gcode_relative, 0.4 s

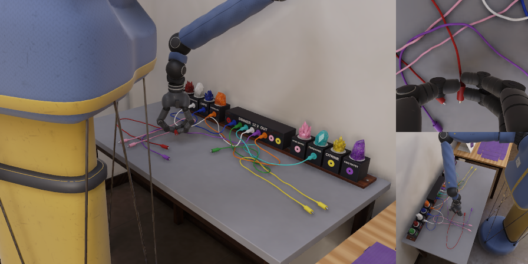R 572 -68 43, 1 1 -100, 50 -86 0, 2, tips 0 -14 158, 15 7 160, -15 13 160. Base. Camera -837 -649 723, 86 30 -41, 34 -94 2

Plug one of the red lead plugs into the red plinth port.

G91 G1 X31.7 Y15.6 Z44.1 A-1.3 B-0.8 C-31.4 S0.0
